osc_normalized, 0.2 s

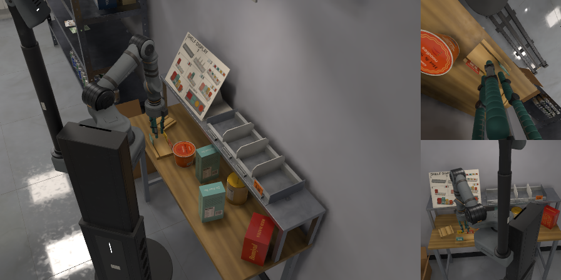R 448 -22 134, -2 -2 -100, -65 76 0, 36. Base. Camera -974 -605 1512, 72 15 -68, 24 -97 4

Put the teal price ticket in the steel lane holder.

[0.124, 0.217, -0.127, 0.010, -0.012, -0.001, 0.43, 0.000, 0.000, 0.000]
